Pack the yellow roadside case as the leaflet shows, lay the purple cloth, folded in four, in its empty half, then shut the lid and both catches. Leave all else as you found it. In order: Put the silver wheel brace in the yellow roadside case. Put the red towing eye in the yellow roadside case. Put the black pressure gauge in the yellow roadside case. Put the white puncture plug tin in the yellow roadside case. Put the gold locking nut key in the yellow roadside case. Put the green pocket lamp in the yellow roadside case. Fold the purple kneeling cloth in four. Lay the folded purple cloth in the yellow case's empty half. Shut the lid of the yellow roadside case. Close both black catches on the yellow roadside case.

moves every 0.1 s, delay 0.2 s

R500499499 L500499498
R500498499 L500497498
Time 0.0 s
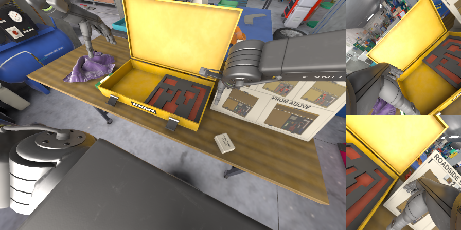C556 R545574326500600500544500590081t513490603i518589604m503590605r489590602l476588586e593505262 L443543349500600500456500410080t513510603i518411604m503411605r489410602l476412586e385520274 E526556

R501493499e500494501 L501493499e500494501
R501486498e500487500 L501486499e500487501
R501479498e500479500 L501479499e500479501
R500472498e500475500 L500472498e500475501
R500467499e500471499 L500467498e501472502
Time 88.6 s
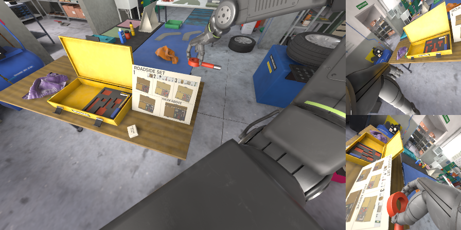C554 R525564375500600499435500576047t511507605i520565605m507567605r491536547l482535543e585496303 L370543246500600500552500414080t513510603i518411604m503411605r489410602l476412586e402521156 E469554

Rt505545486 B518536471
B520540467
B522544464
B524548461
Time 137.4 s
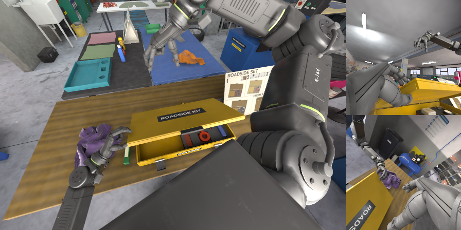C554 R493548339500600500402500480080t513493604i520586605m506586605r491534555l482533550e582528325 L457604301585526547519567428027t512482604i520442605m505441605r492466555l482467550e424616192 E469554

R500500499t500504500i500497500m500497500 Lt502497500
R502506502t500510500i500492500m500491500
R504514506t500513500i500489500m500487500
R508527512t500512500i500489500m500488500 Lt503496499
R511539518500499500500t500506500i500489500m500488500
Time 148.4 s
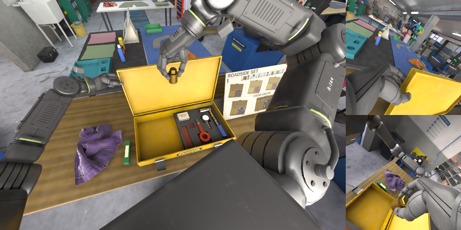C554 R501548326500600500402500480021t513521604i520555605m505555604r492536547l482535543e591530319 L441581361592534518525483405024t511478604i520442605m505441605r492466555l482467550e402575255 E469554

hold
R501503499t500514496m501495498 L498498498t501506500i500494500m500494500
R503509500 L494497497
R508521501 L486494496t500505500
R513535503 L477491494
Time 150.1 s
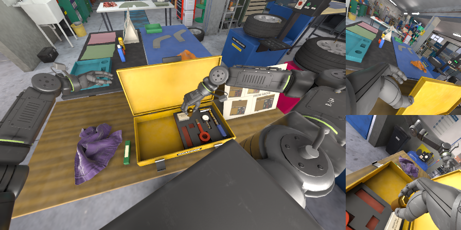C554 R523607334499600499403499477022t512521604i520555605m506555605r492536547l482535543e607548304 L430576359592534519525483405038t513486604i520436605m505435605r492466555l482467550e398571254 E469554

R508537501
R503529500
R501520499
R500511499
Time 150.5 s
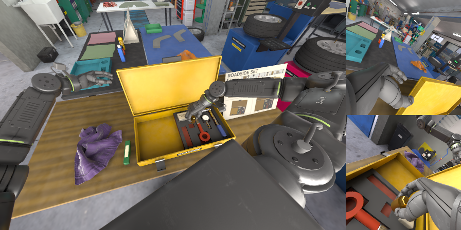C554 R528625335500600500403500476022t512521604i520555605m506555605r492536547l482535543e605549306 L430576359592534519525483405038t513486604i520436605m505435605r492466555l482467550e398571253 E469554

Rt503515496
hold
hold
R499501497500499500500
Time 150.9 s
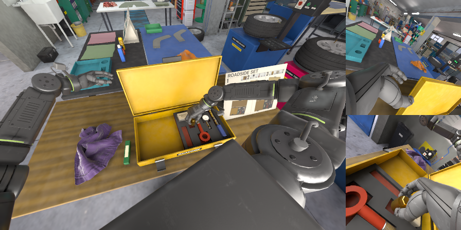C554 R529630335500600500403500476022t512521604i520555605m506555605r492536547l482535543e604550307 L430576359592534519525483405038t513486604i520436605m505435605r492466555l482467550e398571253 E469554

R499504497
R499507497
R499509498
R499511498
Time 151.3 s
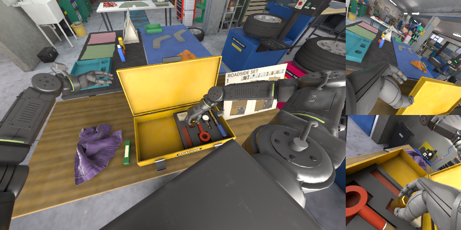C554 R529631335500600500403500475022t513521604i520555605m506555604r492536547l482535543e604550308 L430576359592534519525483405038t513486604i520436605m505435605r492466555l482467550e398572254 E469554

R500512498t502511498i498493499m500496499
R500509498t500504500i499498500m500499500
Rt500499500i500500499m500501500
Rt500499500i501501500m500501500
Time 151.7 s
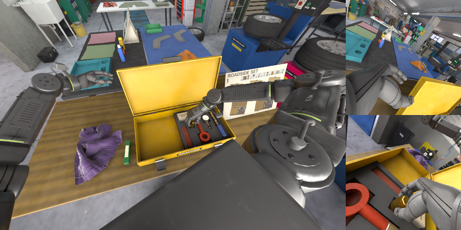C554 R528635335500600500403500475022t513521604i520555605m506555605r492536547l482535543e602551309 L430576359592534519525483405038t513486604i520436605m505435605r492466555l482467550e398571254 E469554

Rt500499500i500502500m500502500
Rt500498500i500502500m500503500
Rt500497500i500502500
Rt500499500i500503500r500499501l500500501
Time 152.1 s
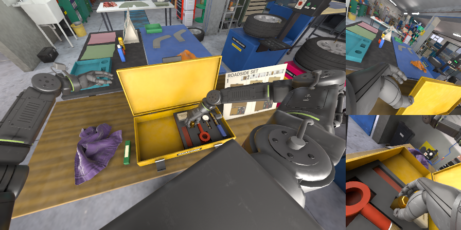C554 R528636335500600500403500475026t513519605i521557606m506557605r492536547l482535543e602551310 L430576359592534519525483405038t513486604i520436605m505435605r492466555l482467550e398571254 E469554

Rm500501500l501498502
Rm500501500r500498505l500499504
Rr500499504l500499503
hold
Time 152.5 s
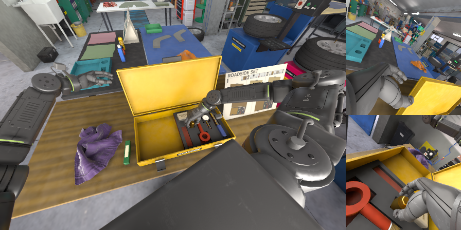C554 R528636335500600500403500475030t513517605i520560606m506560605r492535548l482533544e602551310 L430576359592534519525483405038t513486604i520436605m505435605r492466555l482467550e398572254 E469554

Rr500500502l500500501
Rl500500501
Rr500500502l500500501
Rm499501501r500500503l501500503
hold
Rm500501500
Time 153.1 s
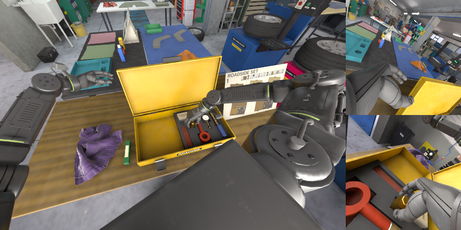C554 R528636335500600500403500475031t513517605i520561606m506560605r492534553l482533548e602551310 L430576359592534519525483405038t513486604i520436605m505435605r492466555l482467550e398571254 E469554

hold
R499495499
R499488499
R499476499t500496500i500505500m500505500
R499462498
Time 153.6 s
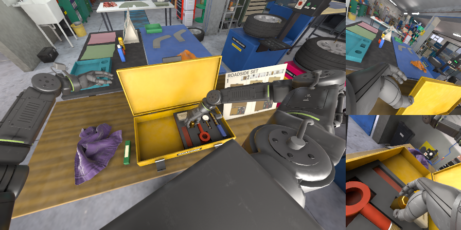C554 R528636335500600500403500475031t513517605i520561606m506561605r492534556l482533550e602551310 L430576359592534519525483405038t513486604i520436605m505435605r492466555l482467550e398571254 E469554

R498447497t500496500
R494435496
R480439491
R458455482500501500500
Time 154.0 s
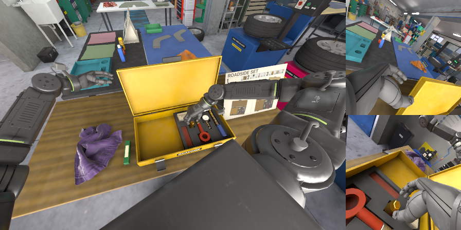C554 R528625335500600500403500475039t513514605i520565606m506566605r492534556l482533550e605549306 L430576359592534519525483405038t513486604i520436605m505435605r492466555l482467550e398571253 E469554

R439474474500502500500
R426488469500503500500
R422495467500503501500e449497552
R420498466499503501500e439496553
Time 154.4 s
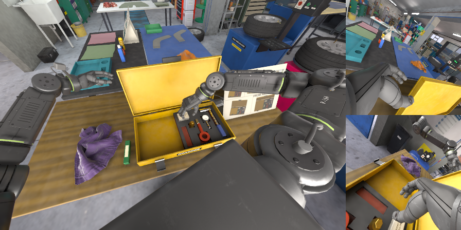C554 R517609331501600500403501476041t513513605i520565606m506566605r492534556l482533550e604548308 L430576359592534519525483405038t513486604i520436605m505435605r492466555l482467550e398572254 E469554

R420498466500503501500
R420499465500503501500
R420499465
R419499465500503501500
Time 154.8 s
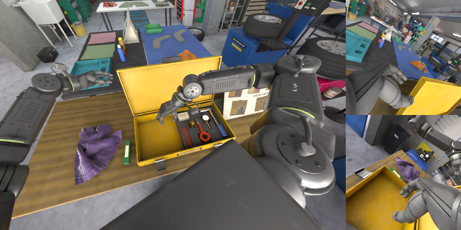C554 R492608321501600500402501479041t513513605i520565606m506566605r492534556l482533550e586547324 L430576359592534519525483405038t513486604i520436605m505435605r492466555l482467550e398571254 E469554

R419500465e410506523
R420501465500503501500e408508513
R425511468500503502500e415514504
R436528472e426525496
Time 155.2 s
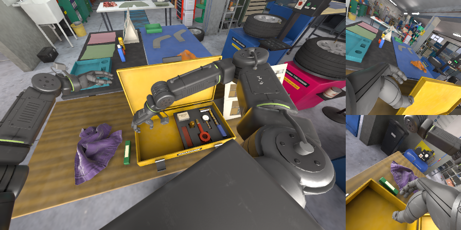C554 R467608311501600500402501482041t513513605i520565606m506566605r492534556l482533550e559548336 L430576359592534519525483405038t513486604i520436605m505435605r492466555l482467550e398571253 E469554

R453546479e446534492
R473556487500501501500
R489555493
R497545497
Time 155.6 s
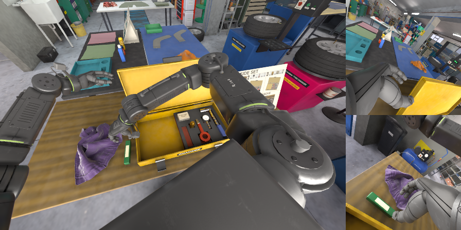C554 R445615302501600500401501485041t513513605i520565606m506566605r492534556l482533550e534554337 L430577358592534519525483405038t513486604i520436605m505435605r492466555l482467550e399572254 E469554

R501531499
R501517499
hold
hold
